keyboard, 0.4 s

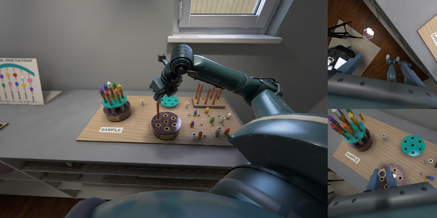R -23 277 410, -34 85 40, 76 1 65, 19. L -542 192 95, 0 100 0, 85 0 53, 110. Base. Head -32 40. Camera 488, 0 65 76, 100 0 0

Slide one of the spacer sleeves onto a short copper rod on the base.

R> a5 f14 w6 x6
